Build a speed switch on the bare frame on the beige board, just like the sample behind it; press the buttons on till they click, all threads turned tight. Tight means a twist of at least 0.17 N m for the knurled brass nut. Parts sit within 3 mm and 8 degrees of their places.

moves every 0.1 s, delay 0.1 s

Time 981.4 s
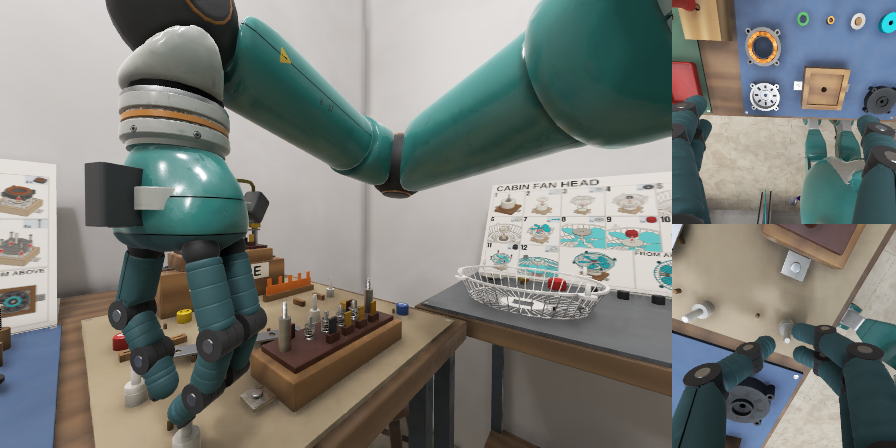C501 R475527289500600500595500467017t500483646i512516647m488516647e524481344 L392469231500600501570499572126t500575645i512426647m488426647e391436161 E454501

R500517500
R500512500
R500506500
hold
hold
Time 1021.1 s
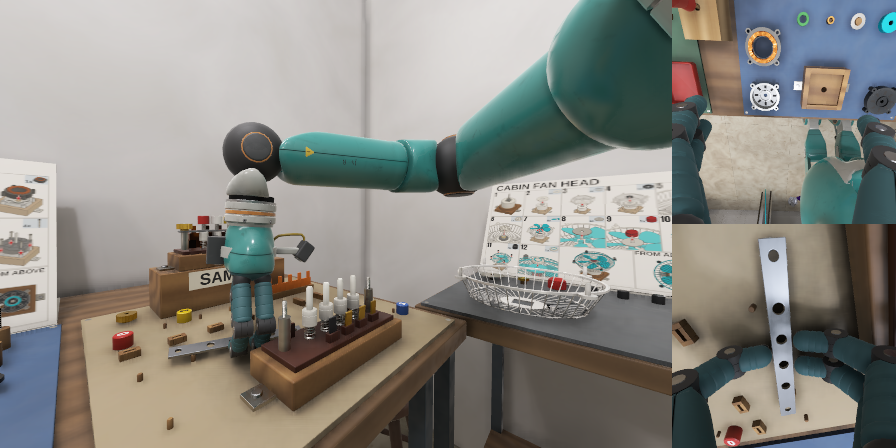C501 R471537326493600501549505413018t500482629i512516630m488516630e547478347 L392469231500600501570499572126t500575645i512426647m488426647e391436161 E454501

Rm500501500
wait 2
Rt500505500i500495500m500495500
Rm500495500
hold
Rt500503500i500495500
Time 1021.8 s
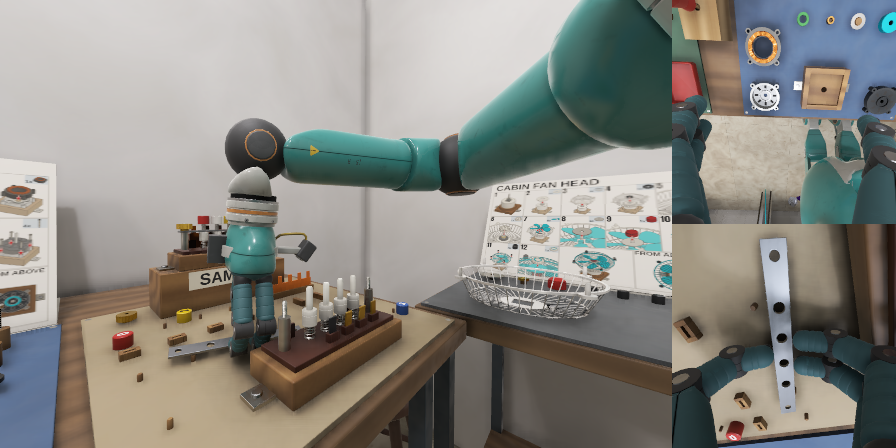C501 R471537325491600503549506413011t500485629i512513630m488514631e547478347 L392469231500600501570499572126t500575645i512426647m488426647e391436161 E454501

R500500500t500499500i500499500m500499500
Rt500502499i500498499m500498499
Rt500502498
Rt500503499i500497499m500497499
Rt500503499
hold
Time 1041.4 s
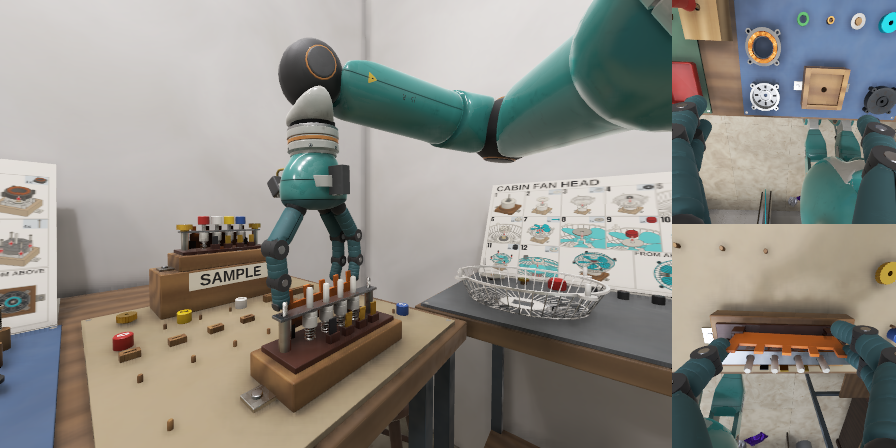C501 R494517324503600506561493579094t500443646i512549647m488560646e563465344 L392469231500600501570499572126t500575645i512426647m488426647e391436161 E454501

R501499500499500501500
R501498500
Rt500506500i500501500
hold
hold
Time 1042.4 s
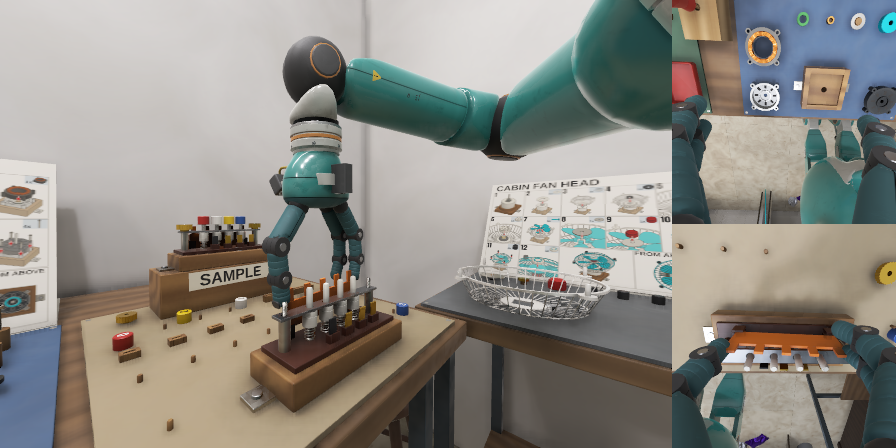C501 R495517324501600506561495579094t500443645i512549647m488559646e564465344 L392469231500600501570499572126t500575645i512426647m488426647e391436161 E454501

R500500500500499500500
hold
hold
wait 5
R500501500
hold
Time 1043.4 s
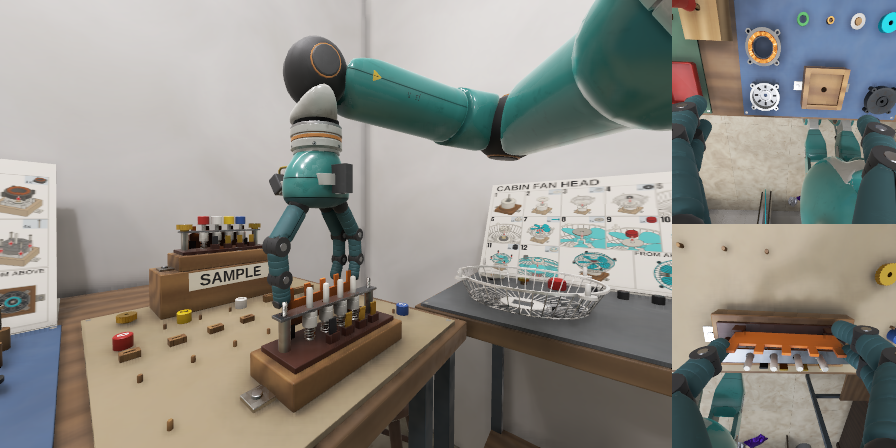C501 R495517324501600506561495579094t500443645i512549647m488559646e564465344 L392469231500600501570499572126t500575645i512426647m488426647e391436161 E454501

hold
R499501500
hold
R501502500499500501500
R502502501498500503500
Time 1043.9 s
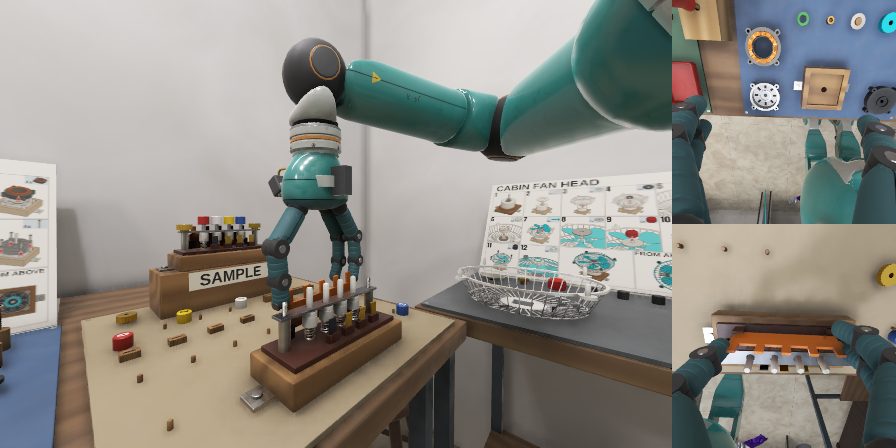C501 R494517324501600506561495579094t500443645i512549647m488559646e564465344 L392469231500600501570499572126t500575645i512426647m488426647e391436161 E454501

R502503501497500504500
R501503501497500503500
R501504501
R500504500499500501500
R500503500
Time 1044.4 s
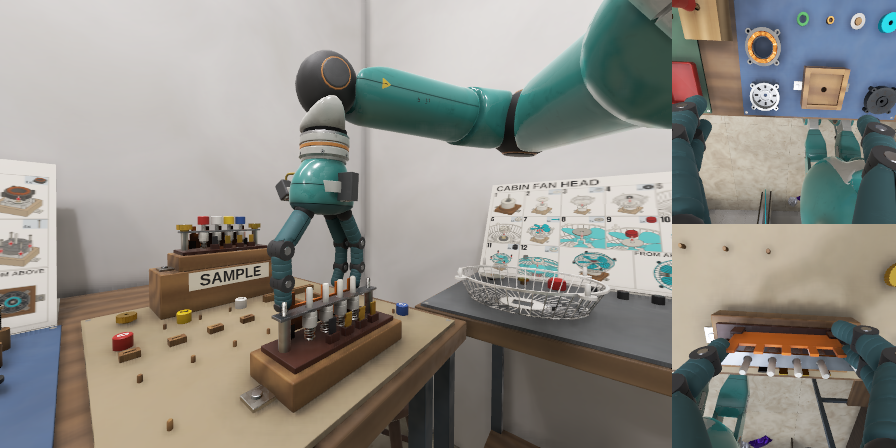C501 R495519325497600502561501579094t500443645i512549647m488559646e569464342 L392469231500600501570499572126t500575645i512426647m488426647e391436161 E454501

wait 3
Rt500503500m500495501
Rt500500501m500500501
Rt500498500i500502500m500502500
Rt500497500i500503500m500503500
Rt500496500i500505500m500503500
Rt500493500i500512500m500507500
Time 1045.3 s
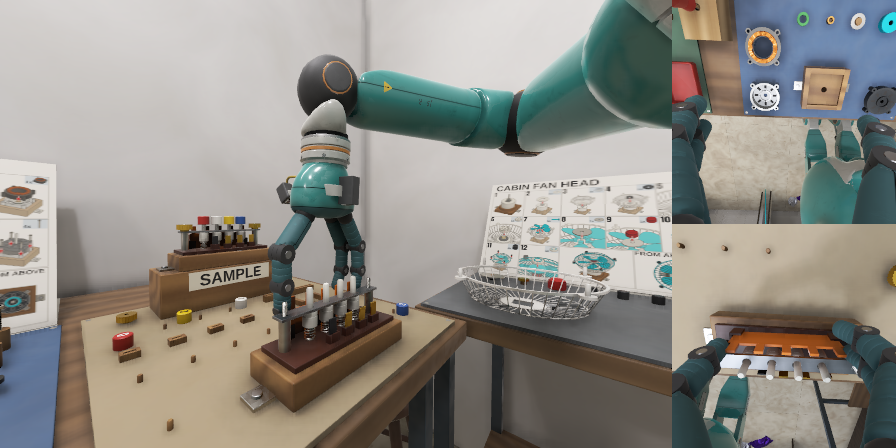C501 R495520325496600501561501579099t500441645i512551647m488562646e570464342 L392469231500600501570499572126t500575645i512426647m488426647e391436161 E454501

Rt500493500i500513500m500505500
Ri500510499m500501500
Rt500497500m500498501
hold
Ri500501500
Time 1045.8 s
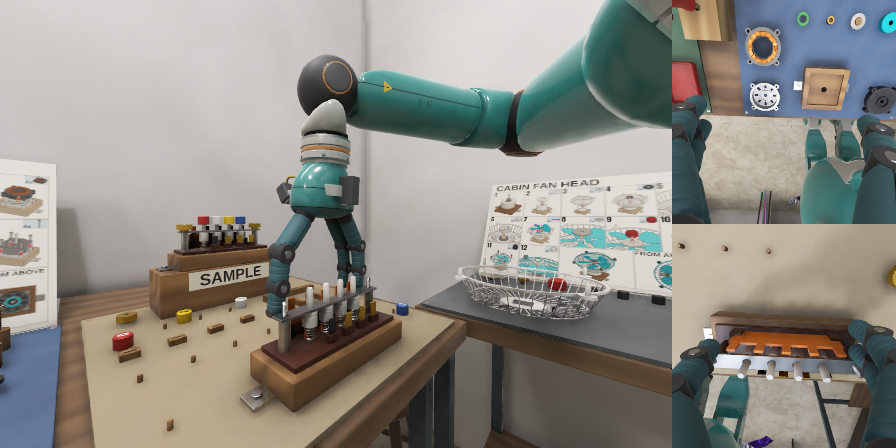C501 R495520325496600501561501579115t500433645i512564647m488566646e570464342 L392469231500600501570499572126t500575645i512426647m488426647e391436161 E454501

hold
R500496500
R500489500t500501500
R500483500
R501479500
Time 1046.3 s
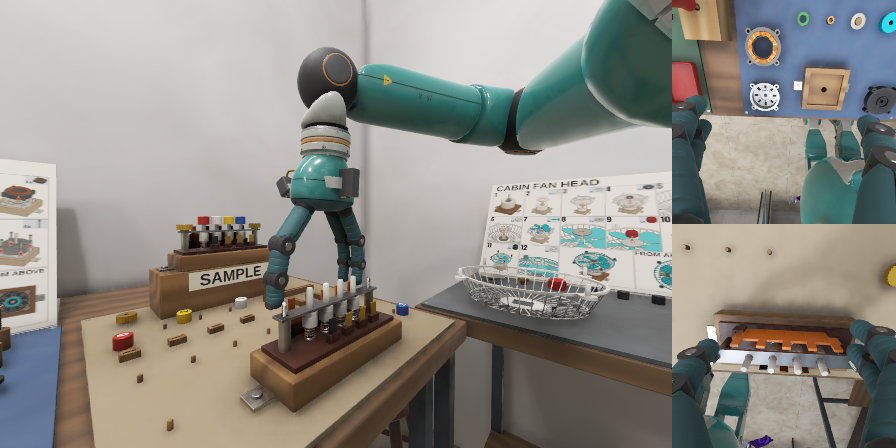C501 R495517325496600501561501579115t500433645i512565647m488565647e569463342 L392469231500600501570499572126t500575645i512426647m488426647e391436161 E454501

R501483500
R500492500
hold
hold
hold
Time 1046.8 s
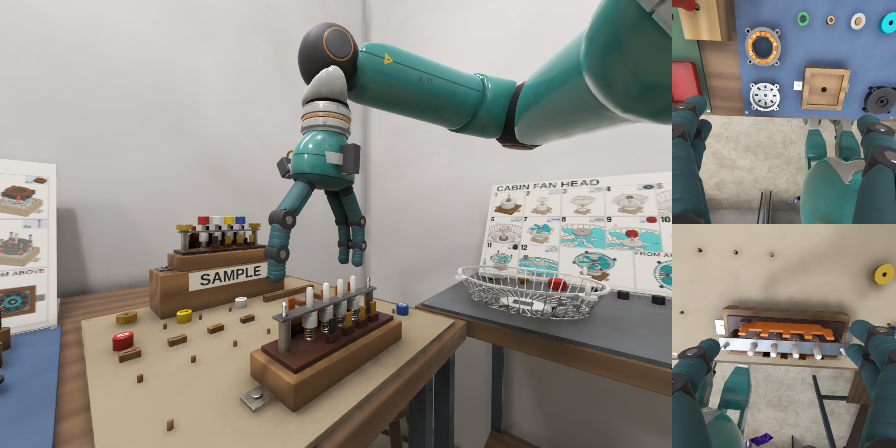C501 R495511324496600501561501579114t500434645i512565647m488565647e569461342 L392469231500600501570499572126t500575645i512426647m488426647e391436161 E454501

R500496501500502500500t500508500i500492500m500492500
R501492503499504500500t500512500i500489500m500489500
R502492506499506500500t500511500i500489500m500489500
R502495508500510500500t500507500i500489500m500489500
R503499513500515500500t500505500i500489500m500489500
R504503516500519500500t500504500i500489500m500489500
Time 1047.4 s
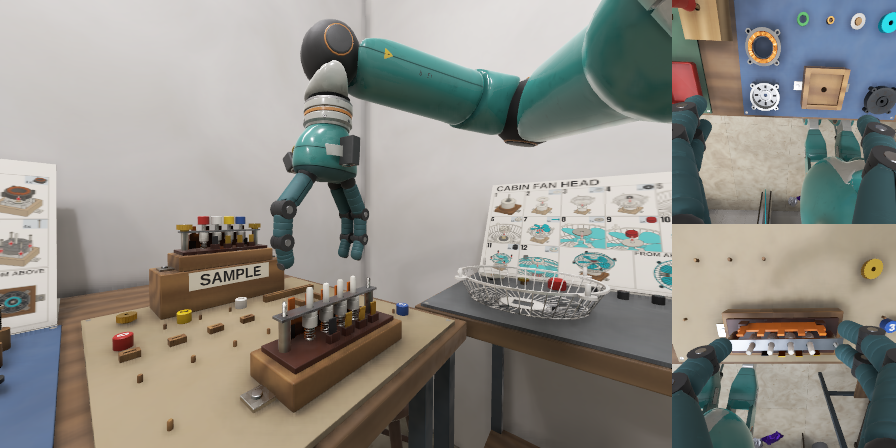C501 R496508327496600501570502571089t500446646i512551647m488552647e571460341 L392469231500600501570499572126t500575645i512426647m488426647e391436161 E454501

R505506518499522500500t500506500i500489500m500489500
R505507518499523500500t500508500i500488500m500488500
R505508518500524500500t500509500i500488500m500488500
R505508518500524500500t500509500i500488500m500488500
R505508519499523500500t500508500i500488500m500488500
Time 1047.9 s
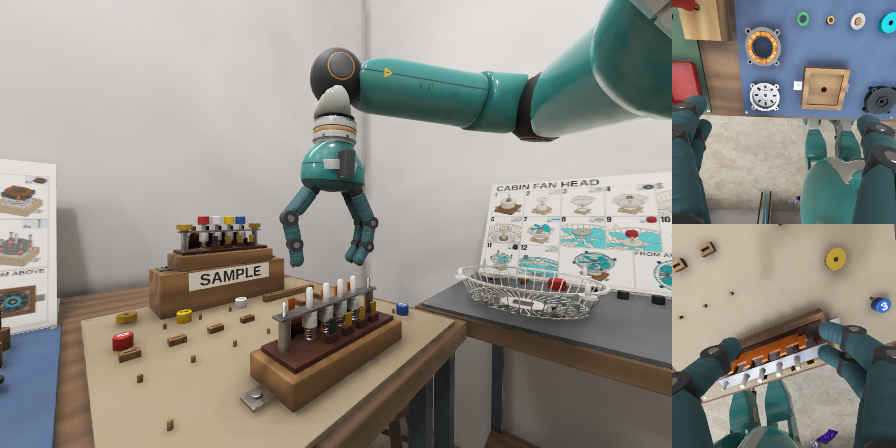C501 R498511336497600501592502540065t500454646i512536647m488537647e574459339 L392469231500600501570499572126t500575645i512426647m488426647e391436161 E454501

R505509519499523500500t500511500i500493500m500493500
R505509518499524500500t500512500i500494500m500494500
R505509518500524500500t500512500i500496500m500496500
R505509518500523500500t500501500i500498500m500498500
R505509518499523499500t500504499i500494499m500494499
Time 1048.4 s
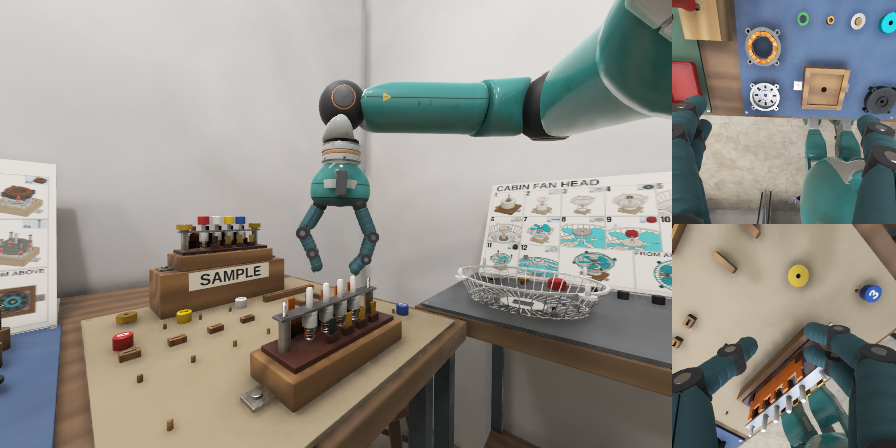C501 R501516346498600501600502496038t500469646i512525647m488525647e577459338 L392469231500600501570499572126t500575645i512426647m488426647e391436161 E454501

R505508518499523499500t500502500i500499500m500499500
R505509517499522499500t500506499i500497499m500497499
R504509515500520500500t500502500i500501500m500501500
R503508512500516500500t500502500i500499500m500499500e500500500
R503507509500512500500t500504499i500497499m500497499e499498500
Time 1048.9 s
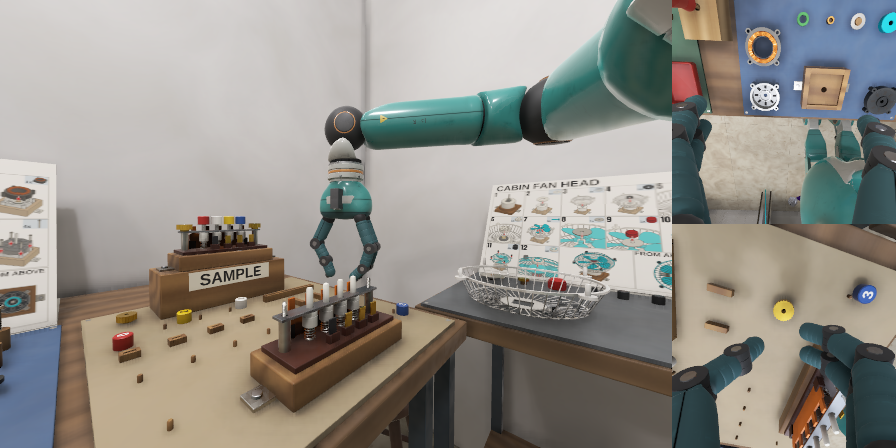C501 R504521356499600500589501454030t500474645i512521646m488521646e577460338 L392469231500600501570499572126t500575645i512426647m488426647e391436161 E454501

R502506507500509500500t500501500i500501500m500501500
R501504504500505500500t500501500
Ri500503501m500503501
hold
R500500500500500500500
R500501500
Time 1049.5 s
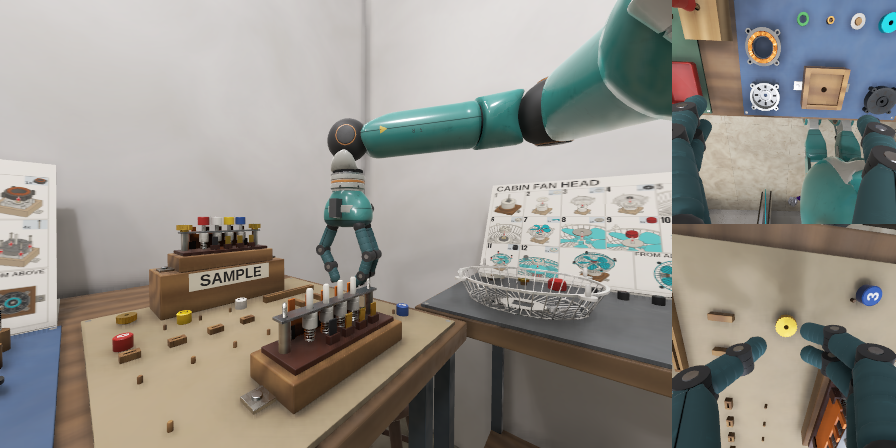C501 R505524359499600500583501444030t500476645i512523647m488523647e577461338 L392469231500600501570499572126t500575645i512426647m488426647e391436161 E454501

R500506500
R500513500
R500519500
R501521500
R501517499
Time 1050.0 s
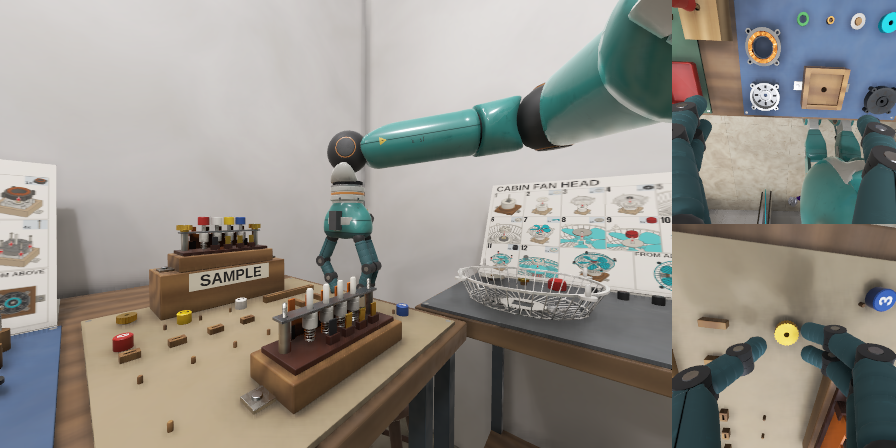C501 R505530359499600500583501444030t500476645i512523647m488523647e576462339 L392469231500600501570499572126t500575645i512426647m488426647e391436161 E454501

R500511500
R500506500
hold
hold
Rt500503501i500496500m500496500
Rt500509501i500495500m500495500
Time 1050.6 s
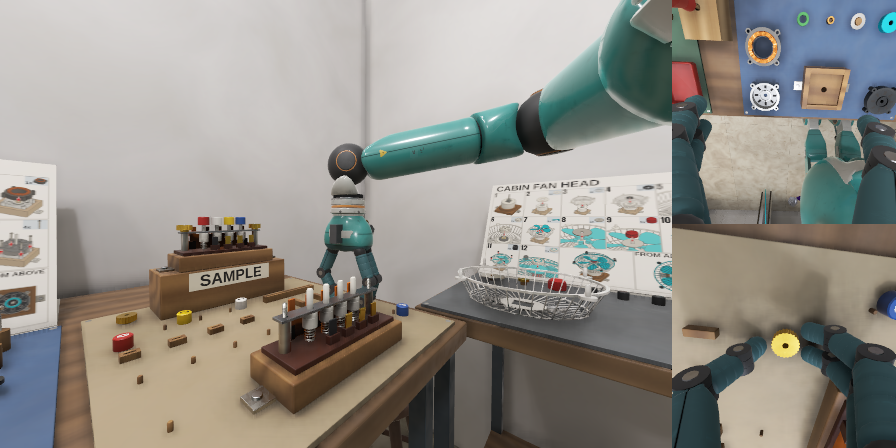C501 R505534358500600500583501444030t500476645i512523647m488523647e576464339 L392469231500600501570499572126t500575645i512426647m488426647e391436161 E454501

Rt500504500i500495500m500495500
Rt500506500i500495500m500495500
Rt500502500i500499500m500499500
Rt500506498i500497499m500497499
Rt500510496i500494497m500494497
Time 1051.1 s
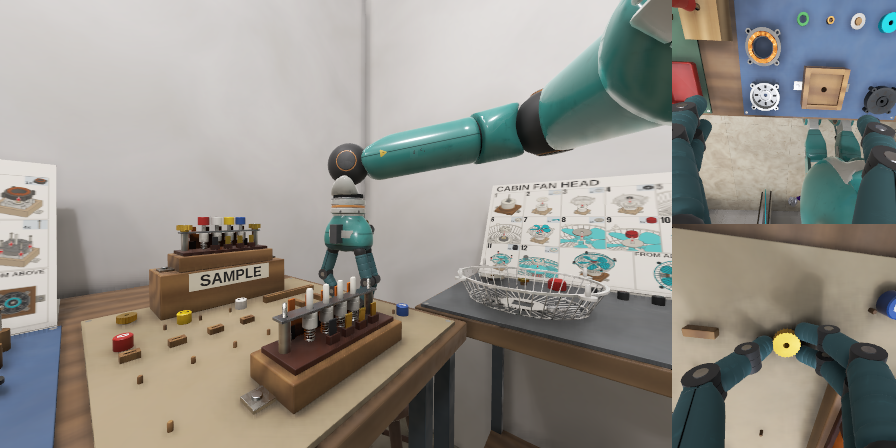C501 R505534358500600500583500444019t500482646i512518647m488518647e576464339 L392469231500600501570499572126t500575645i512426647m488426647e391436161 E454501

Rt500511495i500492497m500492497
R500499500
R500492500i500492498m500492498
R500484498500502500500
R502474489500505499500t500509497m500491497
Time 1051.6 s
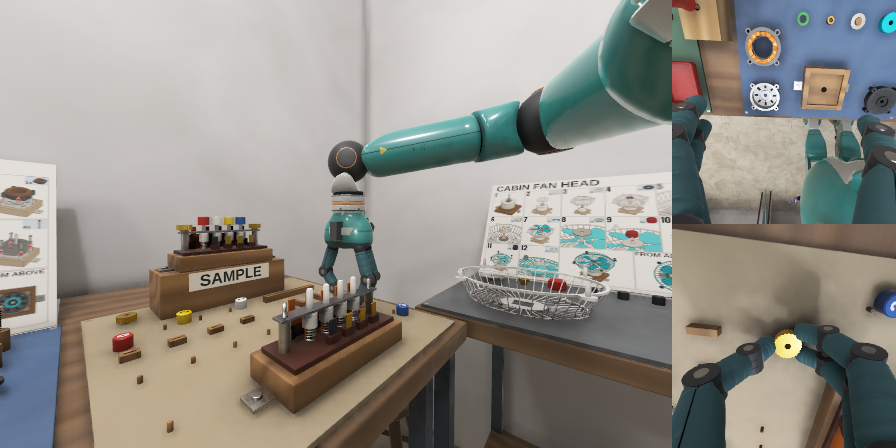C501 R505532358499600500583501444015t500485645i512517646m488517646e576463339 L392469231500600501570499572126t500575645i512426647m488426647e391436161 E454501

R505466480500509499500
R508463470500511500500
R510466463500512500500
R511470460500512500500
R510476461499511500500
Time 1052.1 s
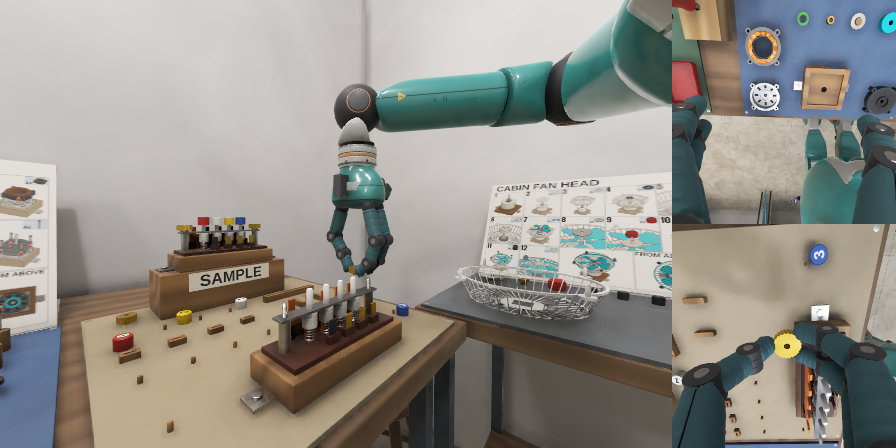C501 R509513342500600501569501428015t500484645i512516646m488517646e583452333 L392469231500600501570499572126t500575645i512426647m488426647e391436161 E454501

R507492472499508500500
R503507485499505500500
R501510495
R500504499
hold
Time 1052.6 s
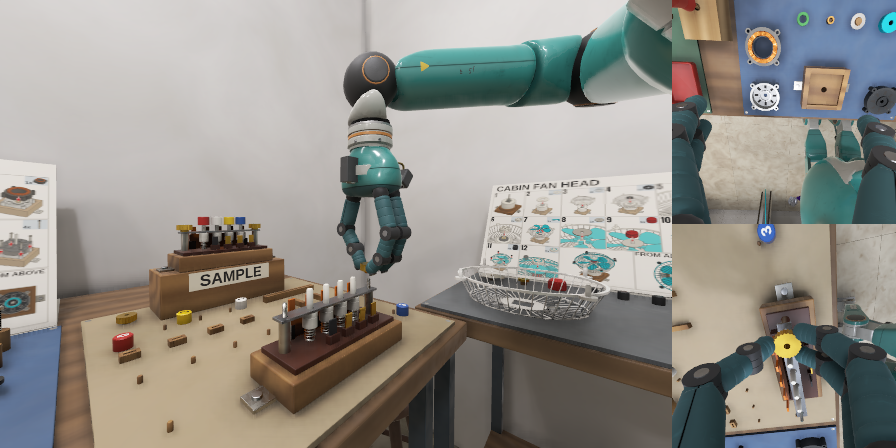C501 R511513334500600500563500422015t500484645i512516646m488517646e585450331 L392469231500600501570499572126t500575645i512426647m488426647e391436161 E454501

hold
R500501500500500501500
R500504501501500503500
R500505501502500504500
R500504500
R500503500
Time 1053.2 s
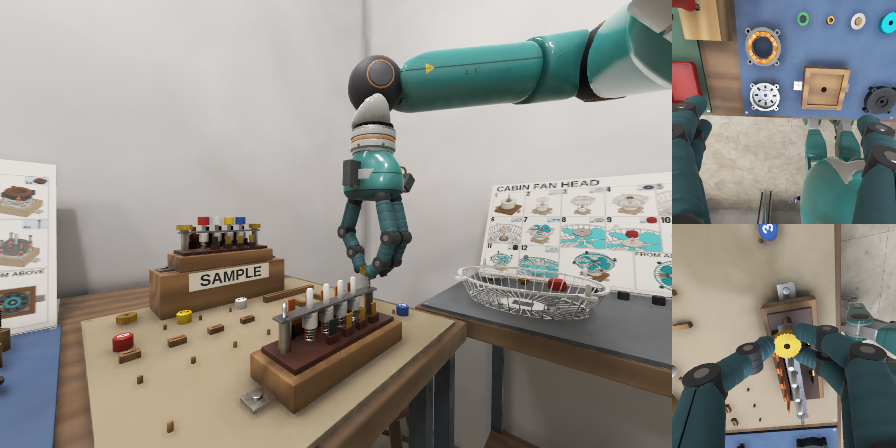C501 R511514334496600502563504422015t500484645i512516646m488517646e587448329 L392469231500600501570499572126t500575645i512426647m488426647e391436161 E454501

R499503500
R500503500
R500503500
R500504500t500507498i500496499m500495499
R500504500
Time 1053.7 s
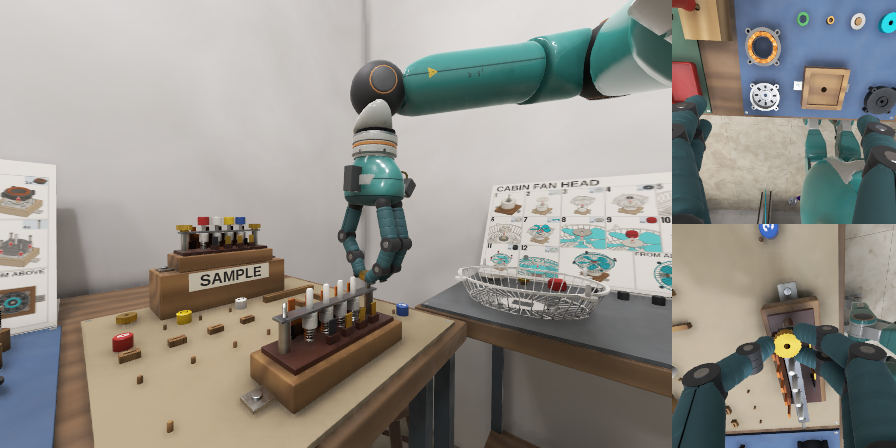C501 R511516334496600502563504422015t500484645i512516646m488517646e587448329 L392469231500600501570499572126t500575645i512426647m488426647e391436161 E454501

R500504500i500495498m500495498
R500504500m500494498
hold
R500500500t500508497
Rt500509496m500494498
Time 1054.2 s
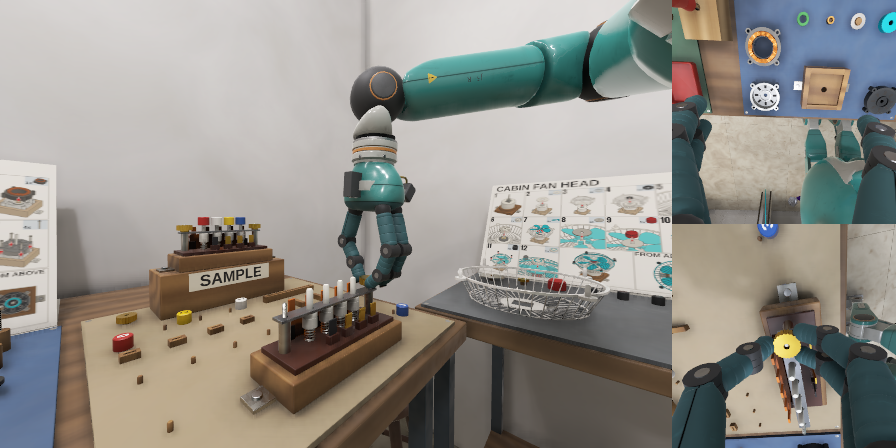C501 R511517334496600502563504422016t500484645i512516646m488517646e587448329 L392469231500600501570499572126t500575645i512426647m488426647e391436161 E454501

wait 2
Ri500494498
hold
Rt500508497i500495498
Rt500504499i500498499m500497499
Rt500499500i500501500m500501500
Rt500498500i500502500m500502500
Rt500497500i500503500m500503500
Rt500496500i500504500m500504500
Rt500492500i500508500m500508500
Rm500506500
Ri500505501
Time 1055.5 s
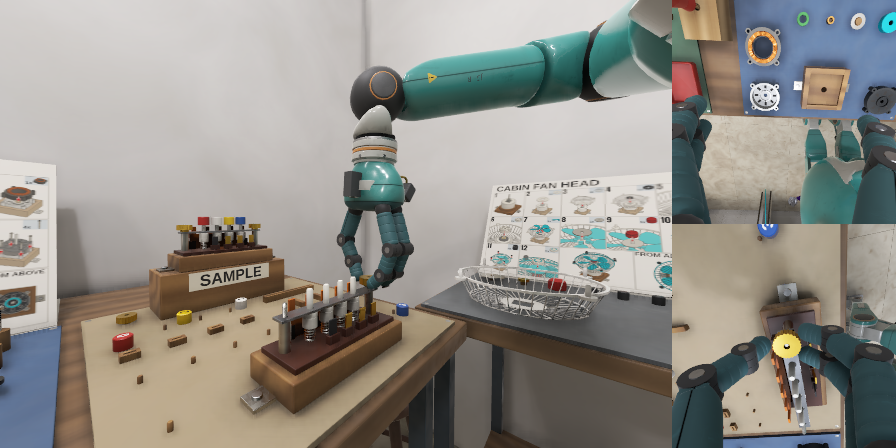C501 R511517334496600502563504422026t500478646i512521646m488521646e587448329 L392469231500600501570499572126t500575645i512426647m488426647e391436161 E454501

Rt500497500
hold
R501501501499495498500t500499500
R504501504498489496500
R508501510499490496500
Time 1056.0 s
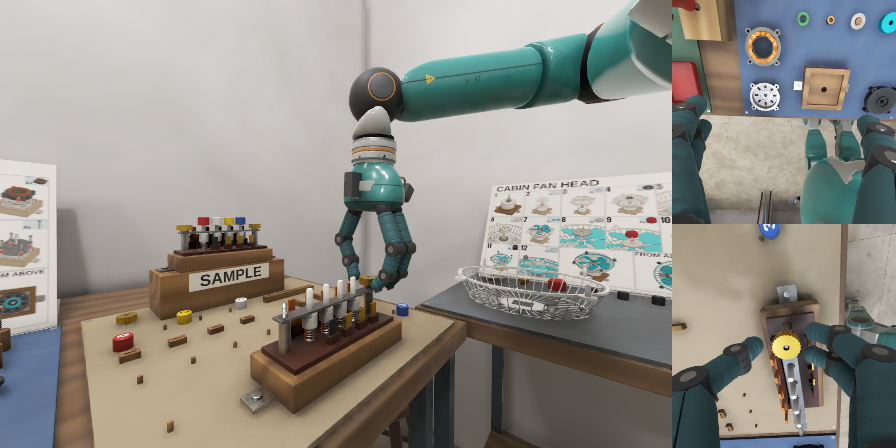C501 R511518334497600501567502426036t500473646i512526647m488525646e587449330 L392469231500600501570499572126t500575645i512426647m488426647e391436161 E454501

R512501517500495498500
R507500518
R496500513
R482500496
R472500475
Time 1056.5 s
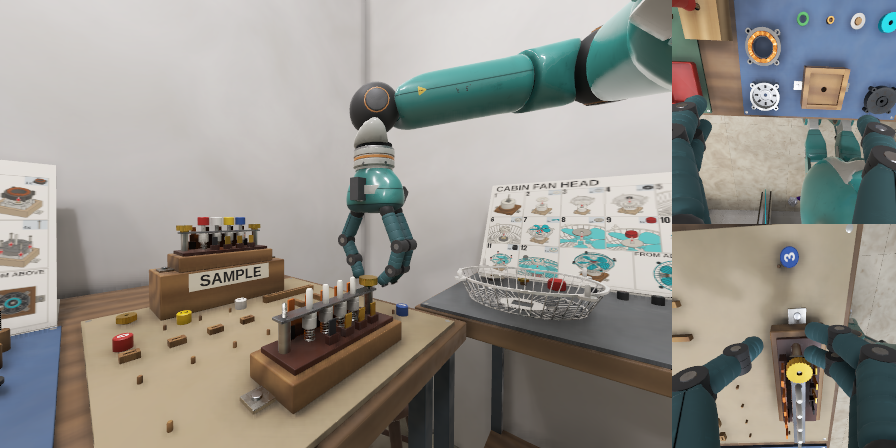C501 R512518340501600500572499431038t500473646i512526647m488529647e585451332 L392469231500600501570499572126t500575645i512426647m488426647e391436161 E454501

R478499470
R496499480m500493499
R514500502i500495499m500498500
R527500525
R520500529
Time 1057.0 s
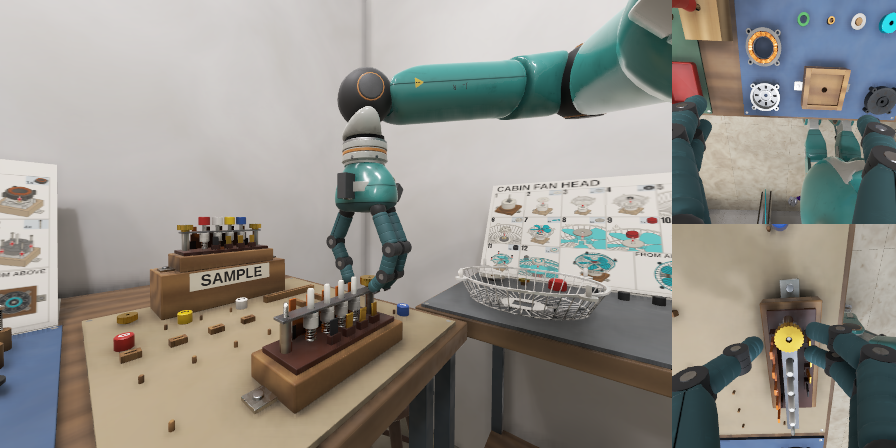C501 R513518337500600500572500431036t500473646i512526647m488526646e586450330 L392469231500600501570499572126t500575645i512426647m488426647e391436161 E454501

R502500519
R483500497
R472500475
R478500470
R496500480m500492499
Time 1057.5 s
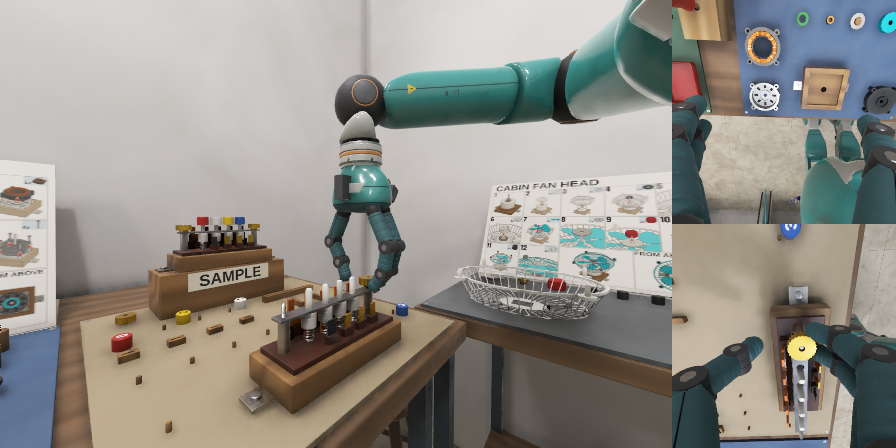C501 R507518335501600500572499431040t500473646i512530647m488529647e582454334 L392469231500600501570499572126t500575645i512426647m488426647e391436161 E454501

R514499502m500498500
R527500524
R520500529
R502500519
R483500497
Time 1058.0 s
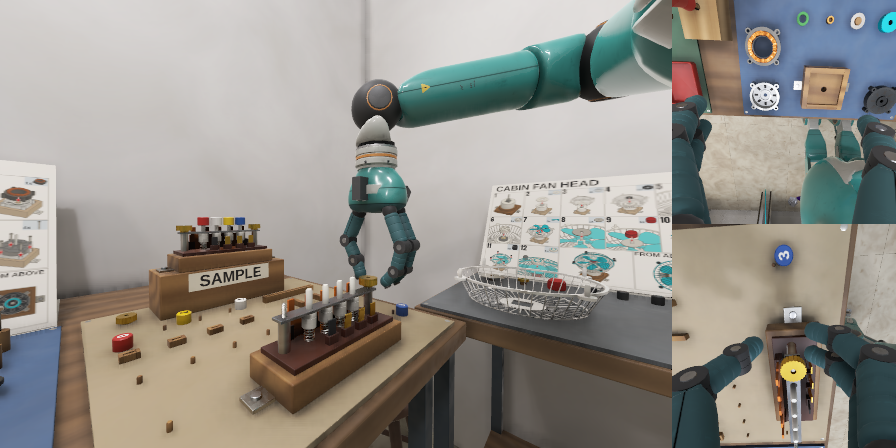C501 R514518341500600500572500430036t500473646i512526647m488526647e587448329 L392469231500600501570499572126t500575645i512426647m488426647e391436161 E454501

R472500475
R478499470
R496499480m500492498
R514500502m500498499
R527500524
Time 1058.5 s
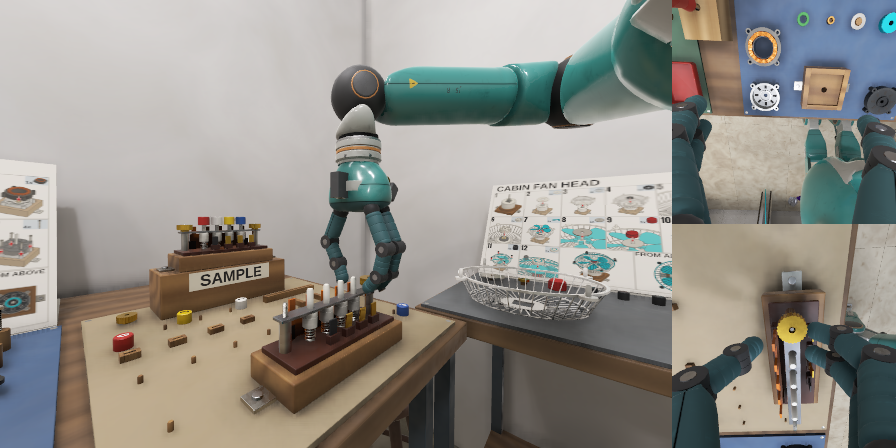C501 R508518332500600500572500431037t500473646i512527647m488526647e582456335 L392469231500600501570499572126t500575645i512426647m488426647e391436161 E454501

R520500529
R502500519
R483500497
R472500475e479523521
R478500470
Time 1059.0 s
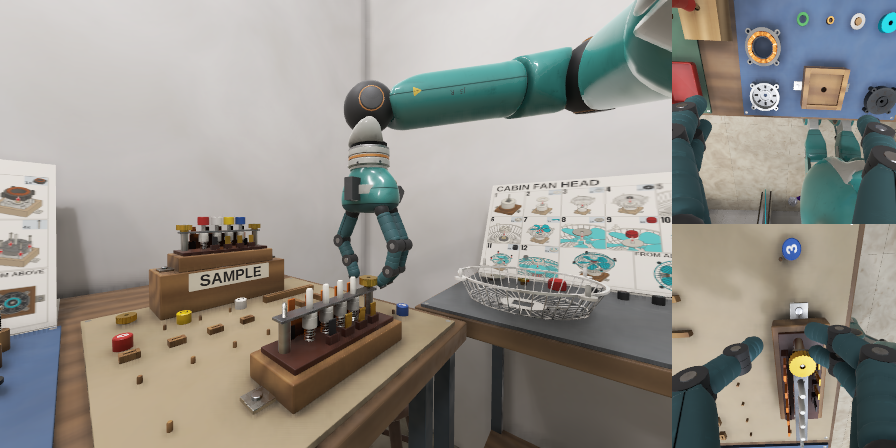C501 R510518338501600500572499431040t500473646i512526647m488533647e585452331 L392469231500600501570499572126t500575645i512426647m488426647e391436160 E454501

R496499480m500492499
R514500502m500497500
R527500524m500499500
R520500528
R501500519
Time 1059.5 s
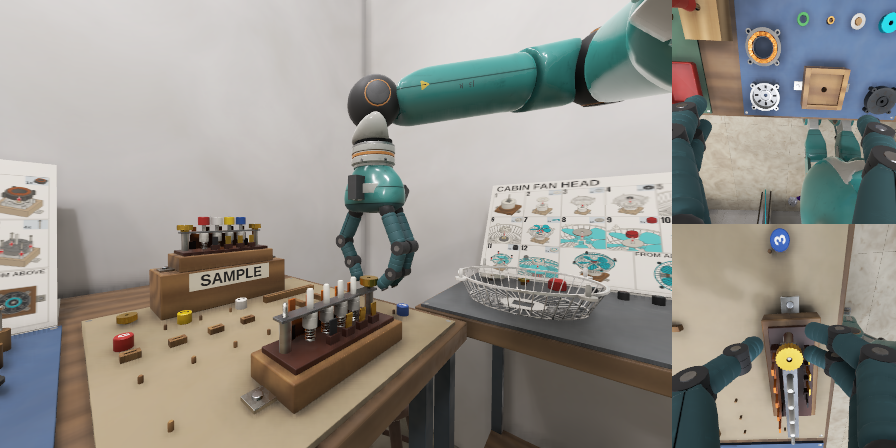C501 R514518339500600500572500430036t500473646i512526647m488525646e586450330 L392469231500600501570499572126t500575645i512426647m488426647e391436161 E454501

R483500497
R472500475
R478499470
R496499480m500493499
R514500502m500498500
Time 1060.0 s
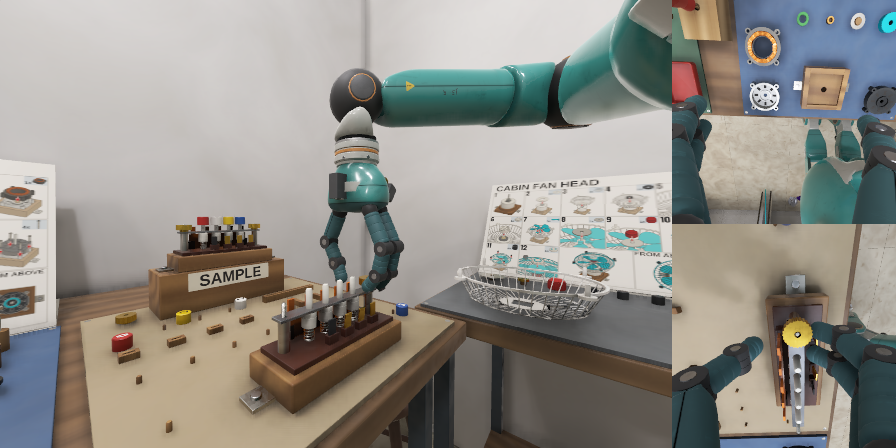C501 R507518332500600500572500431037t500473646i512528647m488527647e581455335 L392469231500600501570499572126t500575645i512426647m488426647e391436161 E454501

R527500525
R524500526
R511500512
hold
hold
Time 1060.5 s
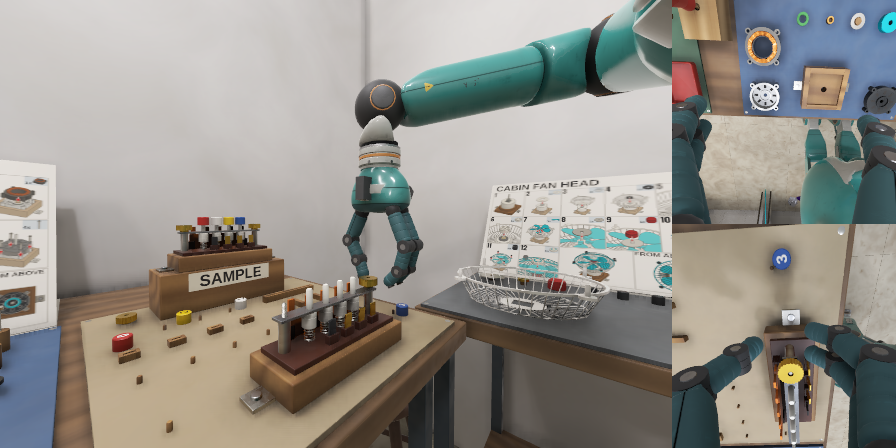C501 R515518340500600500572500430036t500473646i512526647m488526647e588447328 L392469231500600501570499572126t500575645i512426647m488426647e391436161 E454501

R495500504
R488500505
R478500490
R473499473
R482499472
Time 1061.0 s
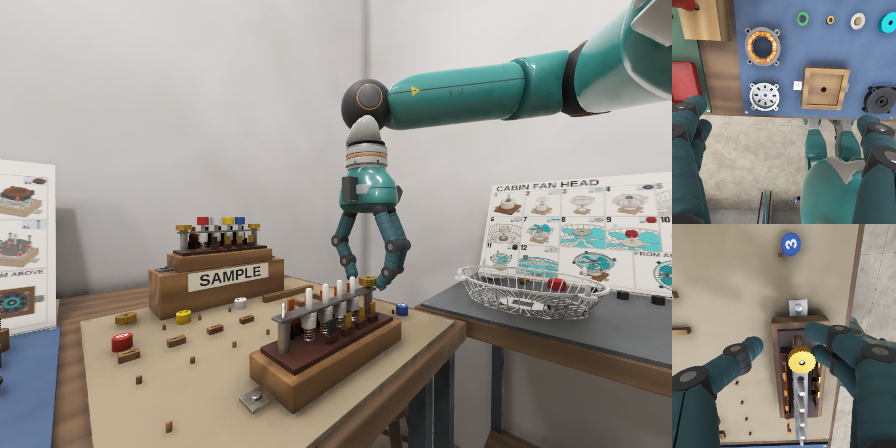C501 R508518336501600500572500431039t500473646i512528647m488531647e582455334 L392469231500600501570499572126t500575645i512426647m488426647e391436161 E454501

R501499485m500494499
R519500510i500495499m500498500
R527500528i500498500
R515500526499500500500
R496500513
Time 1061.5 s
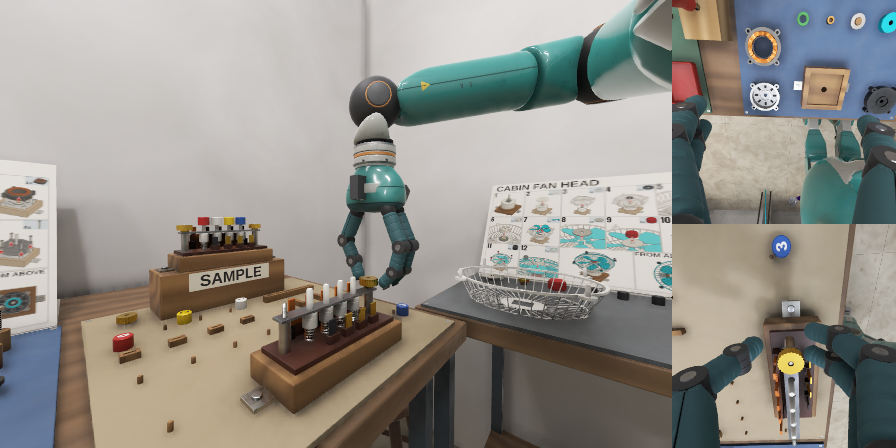C501 R514518340500600500572500430036t500473646i512526647m488526647e587449329 L392469231500600501570499572126t500575645i512426647m488426647e391436161 E454501

R479501490
R473500472i500501500
R482499472
R500499485m500495499
R519500509i500495499
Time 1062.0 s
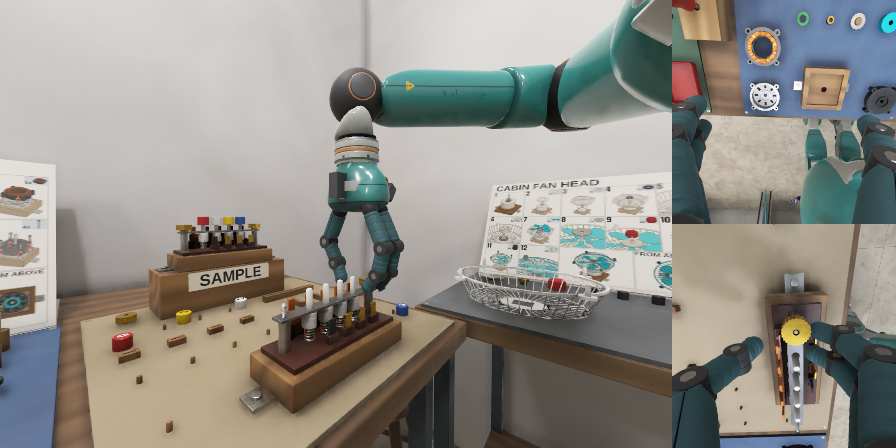C501 R507518332500600500572500431038t500473646i512529647m488527647e581456335 L392469231500600501570499572126t500575645i512426647m488426647e391436161 E454501

R528500528
R515500527i500499500
R495500513
R478500490
R473500472e479522520
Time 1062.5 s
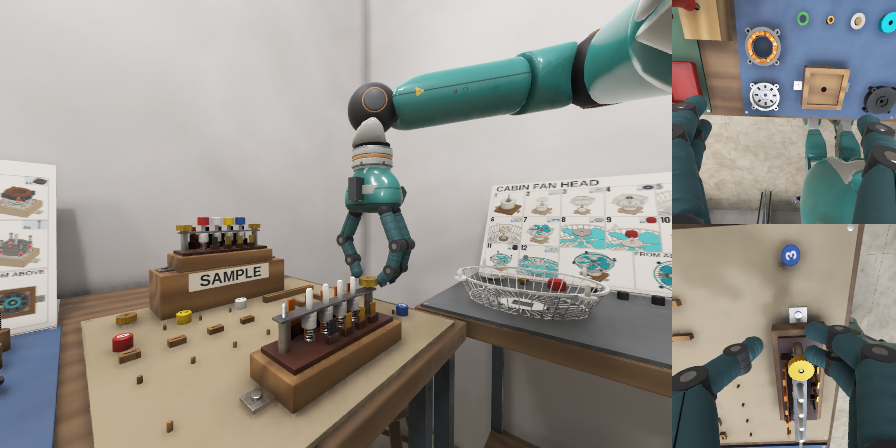C501 R512518341501600499572499431037t500473646i512526647m488528647e586450330 L392469231500600501570499572126t500575645i512426647m488426647e391436161 E454501

R483499472e487511511
R500499485m500494499
R519500509i500495499m500498500
R527500527i500498499
R515500526m500501500
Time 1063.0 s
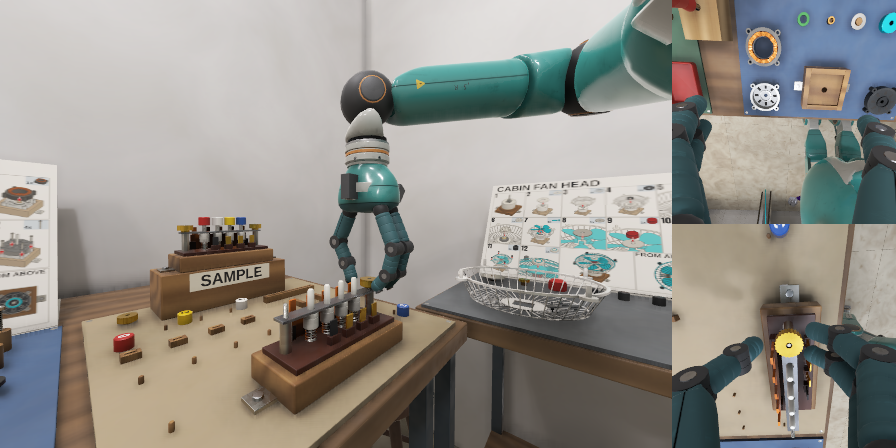C501 R513518338500600500572500431036t500473646i512526647m488525647e587449330 L392469231500600501570499572126t500575645i512426647m488426647e391436161 E454501

R496500513
R479501490
R472500472
R482499472m500494499
R501499485i500498500m500494499
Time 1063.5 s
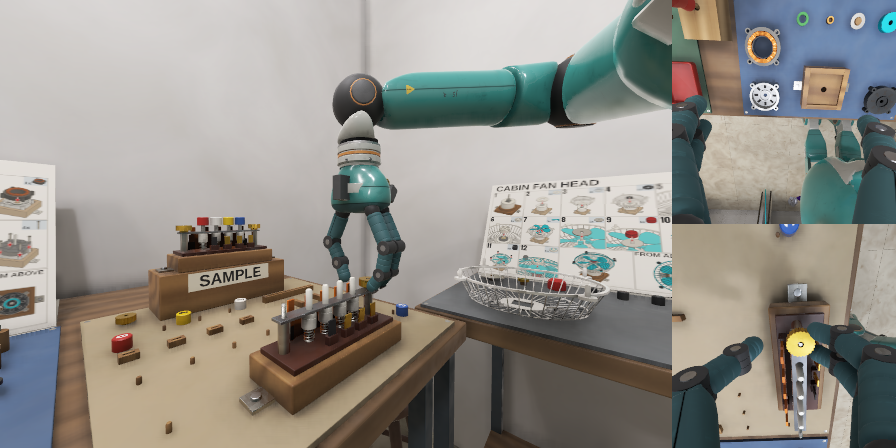C501 R507518334501600499572499431040t500473646i512531647m488529647e582455335 L392469231500600501570499572126t500575645i512426647m488426647e391436160 E454501

R519499509i500495500m500498500
R527500528i500498500m500499500
R515500527
R496500513
R478501489
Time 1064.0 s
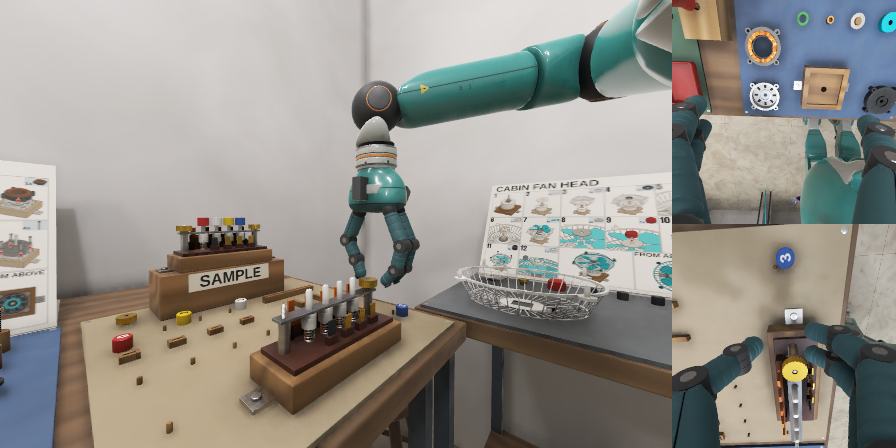C501 R514518341500600500572500431036t500473646i512526647m488526647e587449329 L392469231500600501570499572126t500575645i512426647m488426647e391436161 E454501

R472500472
R482499472
R501499485m500494499
R519500509m500498500
R527500528
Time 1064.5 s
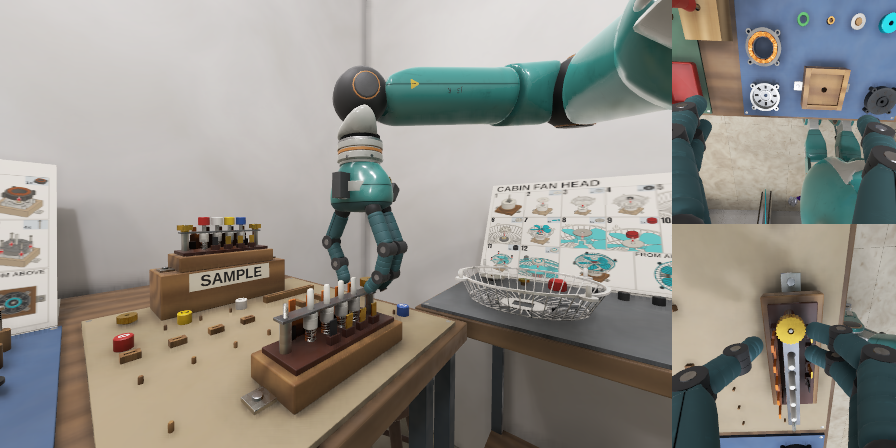C501 R510518334500600500572500431036t500473646i512526647m488526647e585452332 L392469231500600501570499572126t500575645i512426647m488426647e391436161 E454501

R515500527
R496500513m500501500
R479501490
R473500472e478525521
R482499472m500494499
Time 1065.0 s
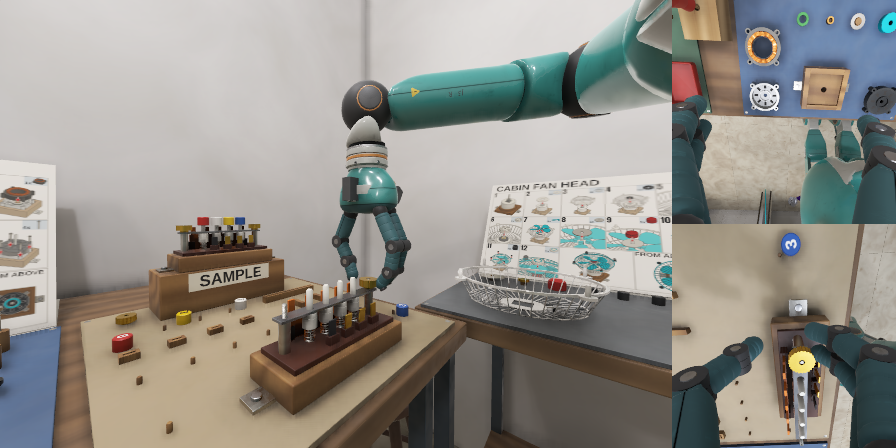C501 R509518337501600499572499431040t500473646i512526647m488533648e584453332 L392469231500600501570499572126t500575645i512426647m488426647e391436160 E454501

R500499485m500494499
R519500509m500498499
R528500527
R520500522
R507500508
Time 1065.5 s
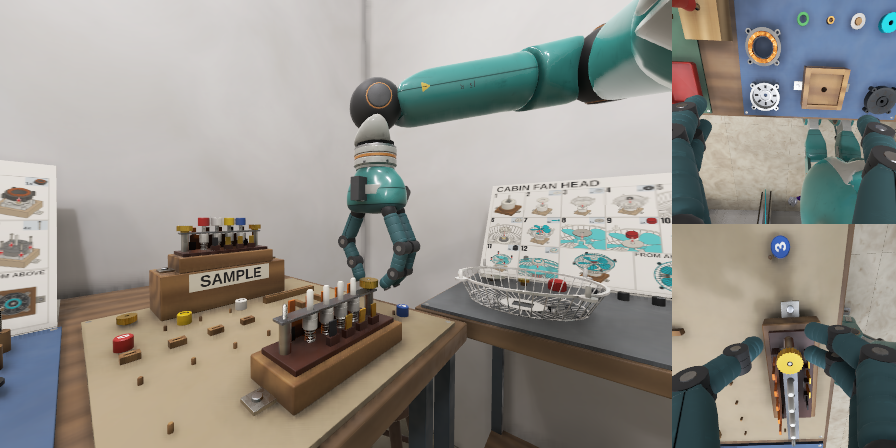C501 R515518340500600500572500431036t500473646i512526647m488526646e588448328 L392469231500600501570499572126t500575645i512426647m488426647e391436160 E454501

hold
hold
R495500504
R488499505
R478499490
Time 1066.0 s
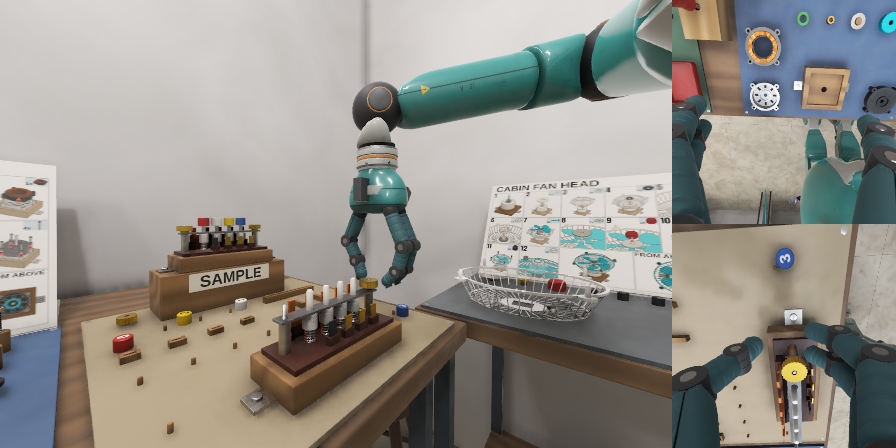C501 R514518341500600500572500431036t500473646i512526647m488526646e587448329 L392470231500600501570499572126t500575645i512426647m488426647e391436161 E454501

R473500472
R482500472
R501500485m500494500
R519499509m500498500
R527500528
